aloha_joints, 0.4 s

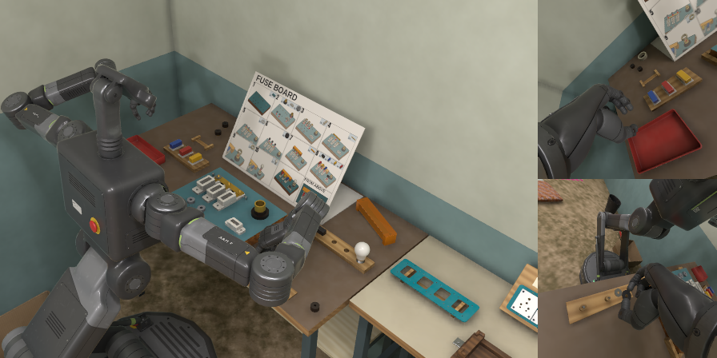R joints 84 82 -85 112 121 -94 -106, 288 -350 62, 0 0 -100, -71 71 0, 7, tips 17 31 107, 18 62 108, 6 44 66, -10 42 59, -21 40 54. L joints 126 102 -100 130 80 -76 29, 360 406 175, 0 0 -100, -100 0 0, 28, tips 15 -25 124, 24 -68 125, 6 -68 126, -10 -40 66, -22 -39 59. Torso joints 225. Base. Camera -507 -1193 1272, 53 58 -62, 74 -67 1
[2.194, 1.784, -1.748, 2.275, 1.393, -1.324, 0.508, 0.29, 0.015, -0.025, 0.124, 0.024, -0.068, 0.125, 0.006, -0.068, 0.126, -0.010, -0.040, 0.066, -0.022, -0.039, 0.059, 1.472, 1.439, -1.487, 1.959, 2.118, -1.648, -1.842, 0.07, 0.017, 0.031, 0.107, 0.018, 0.062, 0.108, 0.006, 0.044, 0.066, -0.010, 0.042, 0.059, -0.021, 0.040, 0.054, 0.225, 0.000, 0.000, 0.000]

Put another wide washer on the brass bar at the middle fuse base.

[2.194, 1.784, -1.749, 2.275, 1.393, -1.323, 0.508, 0.29, 0.015, -0.025, 0.124, 0.024, -0.068, 0.125, 0.006, -0.068, 0.126, -0.010, -0.040, 0.066, -0.021, -0.039, 0.059, 1.524, 1.235, -1.485, 1.980, 2.146, -1.562, -1.607, 0.04, 0.017, 0.033, 0.106, 0.018, 0.060, 0.107, 0.006, 0.044, 0.067, -0.010, 0.042, 0.060, -0.021, 0.040, 0.055, 0.225, 0.000, 0.000, 0.000]
